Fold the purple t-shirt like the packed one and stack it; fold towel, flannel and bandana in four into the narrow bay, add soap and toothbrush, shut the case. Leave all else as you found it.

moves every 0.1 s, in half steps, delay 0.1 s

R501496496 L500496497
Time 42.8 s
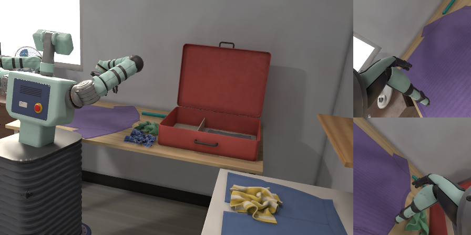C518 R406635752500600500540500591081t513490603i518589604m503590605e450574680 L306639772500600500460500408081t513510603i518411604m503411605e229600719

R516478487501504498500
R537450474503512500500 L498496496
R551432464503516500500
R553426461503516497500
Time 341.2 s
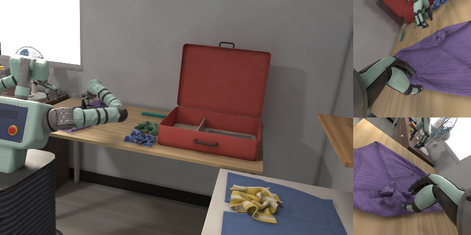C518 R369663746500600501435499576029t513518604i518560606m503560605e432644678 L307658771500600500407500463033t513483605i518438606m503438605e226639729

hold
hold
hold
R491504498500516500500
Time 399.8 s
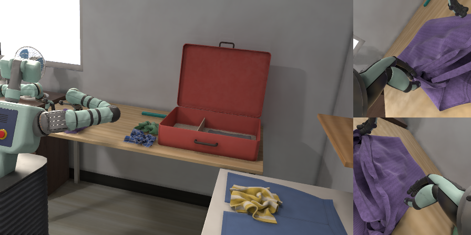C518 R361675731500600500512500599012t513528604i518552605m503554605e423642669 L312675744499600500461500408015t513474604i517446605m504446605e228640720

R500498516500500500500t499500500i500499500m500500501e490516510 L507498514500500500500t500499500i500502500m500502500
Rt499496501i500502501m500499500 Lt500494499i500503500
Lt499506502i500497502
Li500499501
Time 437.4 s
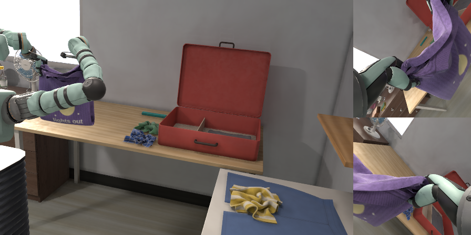C518 R395589647500599513516487598003t516533603i522548605m503549604e424582560 L342590645500599514460513409002t514470604i517455605m505455604e264550650

hold
hold
hold
B501498500
B504494499
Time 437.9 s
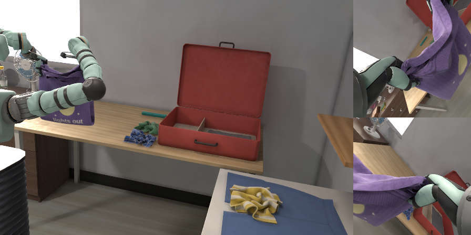C518 R395589647500599513516487598003t516533603i522548605m503549604e424582560 L342590645500599514460513409002t514470604i517455605m505455604e264550650

B508490497
B511485496
B514480495
B517476494
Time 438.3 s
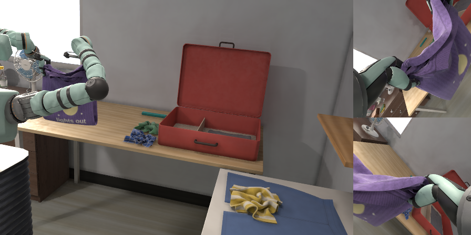C518 R400589648500599513516487598003t516533603i522548605m503549604e429582561 L347590647500599514459513410002t514470604i517455605m505455604e270550652

B520472493
B523468492
B525465491
B528461490
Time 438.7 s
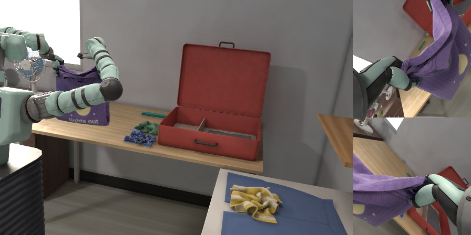C518 R416589651501599513518487597003t515533603i522548605m503549604e443582563 L363590651500599514458513410002t514470604i517455605m505455604e286550658

B531457490
B532454489
B534451488
B536449487
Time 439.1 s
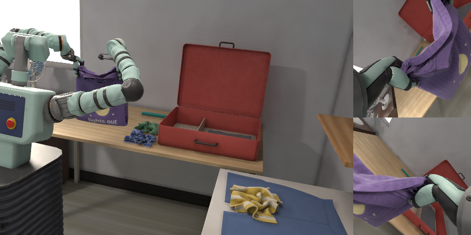C518 R440589655501599513521487597003t515533603i522548605m503549604e464582567 L387590657501599514455513412002t514470604i517455605m505455604e310550666

B538447486
B539445486
B540443486
B541441486
